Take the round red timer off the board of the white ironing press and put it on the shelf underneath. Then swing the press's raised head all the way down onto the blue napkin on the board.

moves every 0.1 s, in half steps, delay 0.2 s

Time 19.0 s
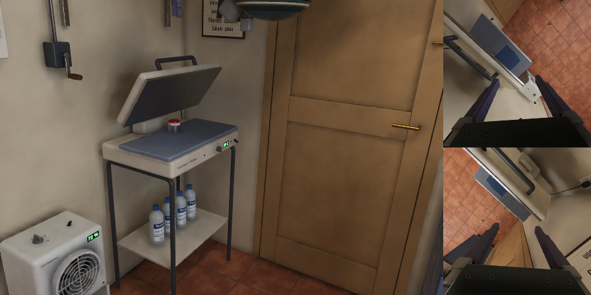C519 R498495712489599497489501599080e553460702 L456496631504600508531507405080e459456575

hold
R499508496500500502500 L500508488
R498520488501502504500e515504506 L501520469501500504500e490500463
R496538478499502506500e529508505 L501536443501500506500e486498425
R495552470500504510500e534520507 L501550421501498508500e486506403
R492566465500504512500 L503562404501498506500e492522392
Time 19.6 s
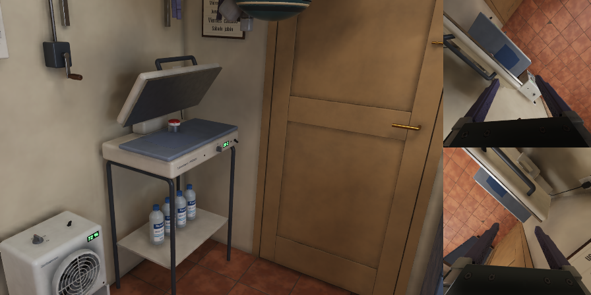C519 R498498710487599498490501600080e556461702 L456499626502600509530508405080e457457568

R492572461500504514500 L504566400501500508500
R491578457498504514500 L504568398499500508500
R491578455499504516500 L502566398499500508500
R489574457499506518500 L502566398499498508500
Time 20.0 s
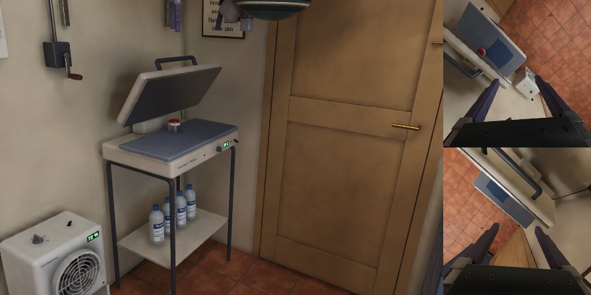C519 R496512702478598498493500600080e563467703 L457511607496599510530511405080e457462547

R487570458500508522500 L502566398499500508500
R486560462498508525500 L504564400499500508500
R487546468498508525500 L503560404501500508500
R488532478499506518500 L503550420501498506500
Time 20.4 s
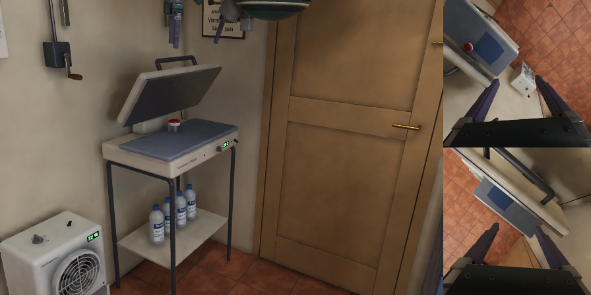C519 R494526694465594500498500600080e570473702 L457524588490599510530513406080e466465526

R491522483500504514500 L500538441499498506500
R496512490 L500522465
L499510484
L499502496500500500500
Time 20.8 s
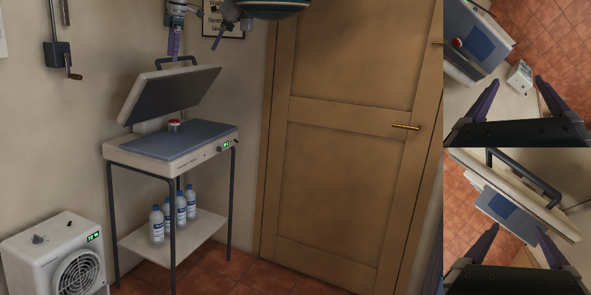C519 R492531691456590501501500600080e572474702 L458532576486598511530514406080e474464516

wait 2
L500500500
R498504500 L500504500
R498512500e502516500 L500510500e500512500
R500520500e502526500 L500520500e500522500
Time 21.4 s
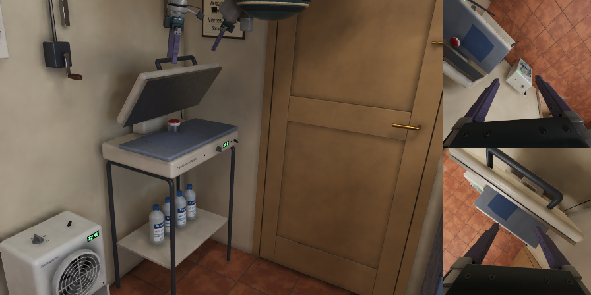C519 R492531691456590501501500600080e573475701 L458533575486598511530514406080e475464515

R502528500e504532499 L500526500e500530500
R500532500e502534500 L500534500e500534500
R500540500e502540500 L500542500e500540500
R500548500e502544500 L500548500e500544500
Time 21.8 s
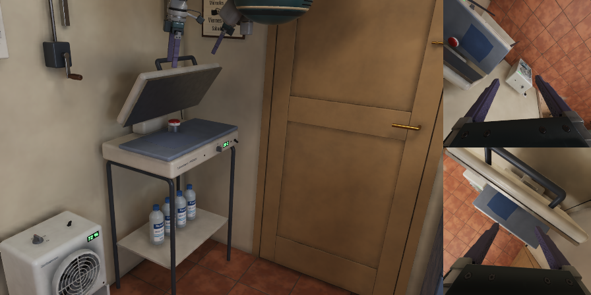C519 R492536691456590501501500600080e573480701 L458537575486598510530514406080e475469515

R500552500e502546500 L500552500e500546500
R500552500e502546500 L500550500e500544500
R500546500e502544500 L500546500e500544500
R500544500e502542500 L500542500e500542500
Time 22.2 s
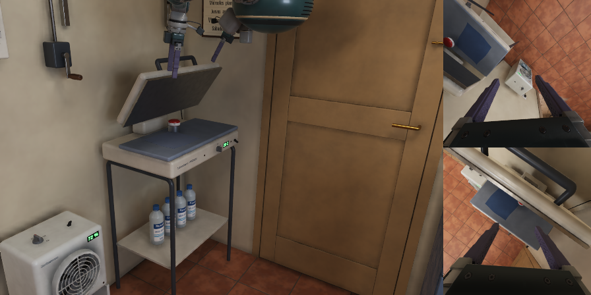C519 R492546691456590501501500600080e573489701 L458547575486598511530514406080e475478515

R500538500e500538500 L500540500e500540500
R500538500e500538500 L500538500e500538500
R500536500e500538502 L500538500e500538500
R500542500e502542502 L500542500e500542500
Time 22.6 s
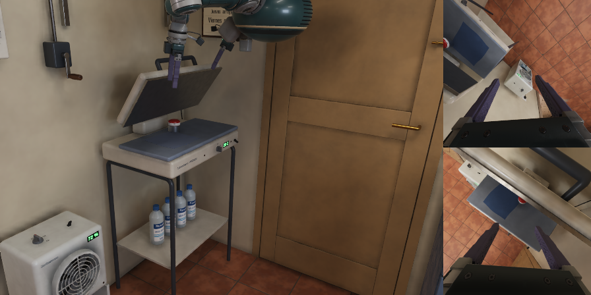C519 R492554691456590501501500600080e573497701 L458555575486598511530514406080e475486515

R500546500e502546500 L500546500e500546500
R500542500e502544500 L500542500e500542500
R500540500e500542500 L500540500e500540500
R498540500e500542500 L500540500e500542500
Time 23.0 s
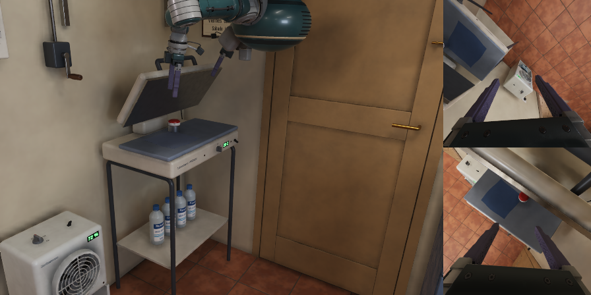C519 R492562691456590501501500600080e573505701 L458564575486598510530514406080e475494515

R500544500e500542500 L500542500e500542500
R500540500e502540500 L500540500e500542500
R500542500e502538500 L500540500e500540500
R500534500e502534502 L500536500e500536500
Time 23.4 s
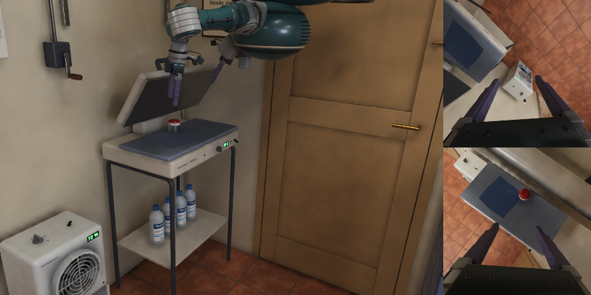C519 R492570691456590501501500600080e573513701 L458571575486598511530514406080e475502515

R500538500e502538502 L500538500e500538500
R500542500e502544500 L500542500e500542500
R500544500e502544500 L502544500e500542500
R500538500e502540500 L500538500e500540500
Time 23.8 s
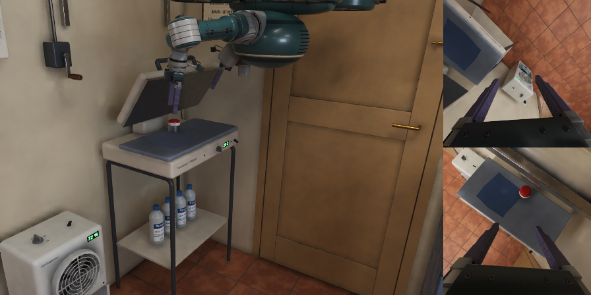C519 R492578691456590501501500600080e573521701 L458579575486598510530514406080e475510515

R500538500e500538502 L498538500e500538500
R500546500e502544500 L500546500e500544500
R500544500e502542500 L500544500e500544500
R500538500e502538500 L502538500e500540500
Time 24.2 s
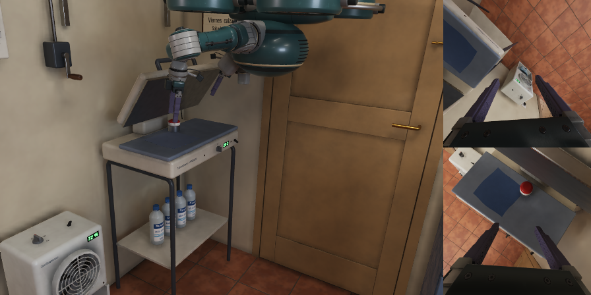C519 R492586691456590501501500600080e573529701 L458587575486598511530514406080e475518515

R500536500e500536502 L500536500e500536500
R500542500e500542500 L500542500e500542500
R500540500e502542500 L498540500e500542500
R500540500e502540500 L500540500e500540500
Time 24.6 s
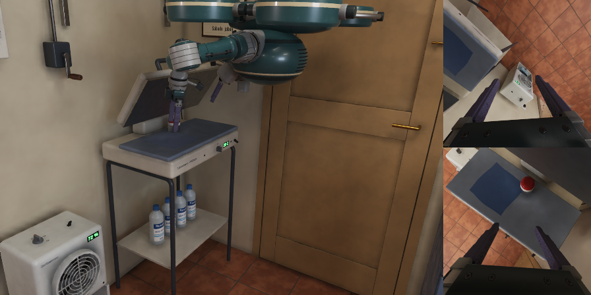C519 R492593691456590501501500600080e573537701 L458595575486598511530514406080e475525515

R498536500e500538500 L500536500e500536500
R500538500e500538500 L500538500e500538500
R500536500e502538502 L500536500e500538500
R500542500e502542502 L500542500e500542500
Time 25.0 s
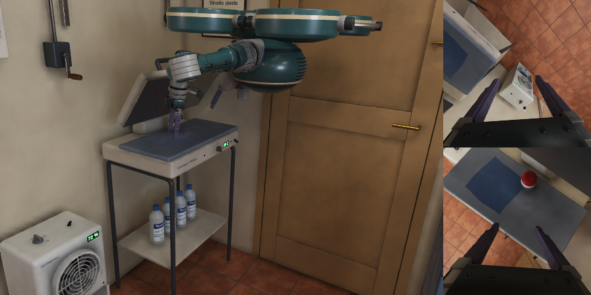C519 R492601691456590501501500600080e573544701 L458602575486598511530514406080e475533515

R500544500e502544500 L500544500e500544500
R500544500e502542500 L500542500e500542500
R500540500e502540500 L500540500e500540500
R500538500e500538502 L500538500e500540500
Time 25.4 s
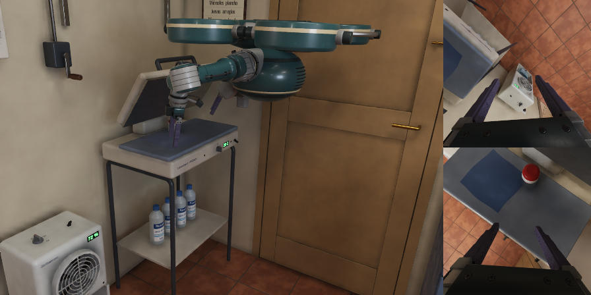C519 R492609691456590501501500600080e573552701 L458610575486598510530514406080e475541515

R500542500e502542502 L500542500e500544500
R500542500e502546500 L500542500e500546500
R500538500e502542500 L500538500e500542500
R500530500e502536502 L500532500e502538498
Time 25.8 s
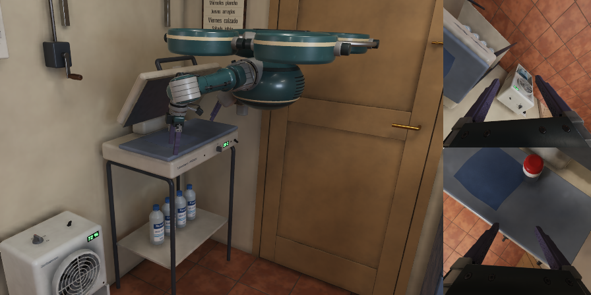C519 R492617691456590501501500600080e573561701 L458618575486598510530514406080e475549515

R500524500e500528502 L500524500e502530498
R500516500e502518502 L500516500
hold
hold
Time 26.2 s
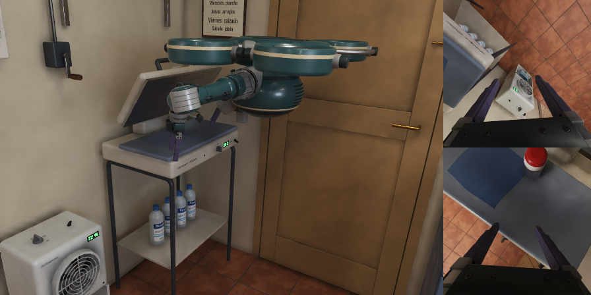C519 R492622691456590501501500600080e573566701 L458623575486598511530514406080e475555515

hold
hold
R488502502499502506500
R472504505500504514500
R455506509502508522500
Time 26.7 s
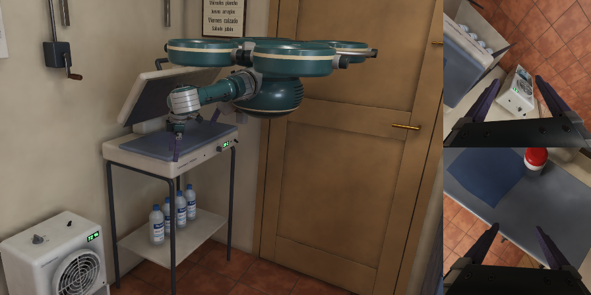C519 R491622691454589501501500600080e573567701 L458623575486598510530514406080e475556515

R443508511503510528500
R435508513503510532500
R431508513504510534500
R431506513504512536500
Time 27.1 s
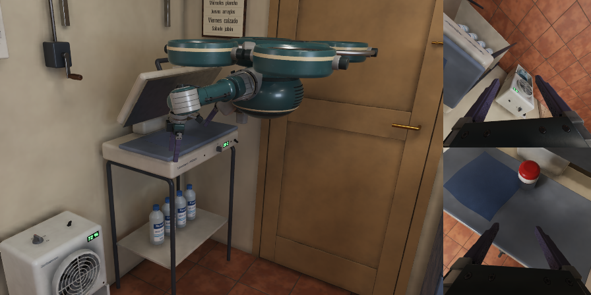C519 R481624693440580505507499600080e571571700 L458623575486598510530514406080e475556515

R432506515504512536500
R436506515504512534500
R439504514503510530500
R455502509502508524500
